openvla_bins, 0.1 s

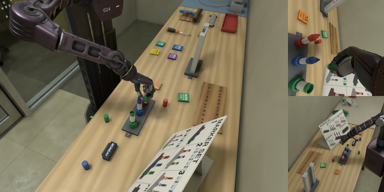R 7 5 724, 14 91 39, 93 -25 25, 9, tips 13 28 104, 20 49 105, 6 50 105, -8 35 47, -18 35 43. Base. Camera 695, 2 -69 -73

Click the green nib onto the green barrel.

117 135 126 128 134 133 0 128 128 128 128 128 128 128 128 128 128 128 128 128 128 128 128 128 128
